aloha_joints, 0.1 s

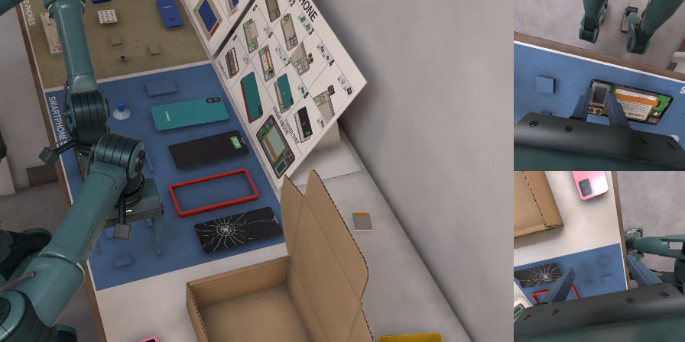R joints 145 66 -123 125 -63 94 -36, 330 -276 133, 0 -1 -100, -100 0 0, 92. L joints 124 0 -113 107 -59 62 91, 318 -56 29, -1 1 -100, 0 100 1, 29. Torso joints 248. Base. Camera 210 -1015 1151, 28 60 -75, 94 -35 8
[2.170, 0.004, -1.977, 1.870, -1.033, 1.080, 1.597, 0.26, 2.527, 1.148, -2.144, 2.186, -1.100, 1.644, -0.625, 0.84, 0.248, 0.000, 0.000, 0.000]

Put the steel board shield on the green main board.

[2.157, -0.007, -1.990, 1.862, -1.046, 1.066, 1.600, 0.23, 2.527, 1.148, -2.144, 2.186, -1.100, 1.644, -0.625, 0.84, 0.248, 0.000, 0.000, 0.000]
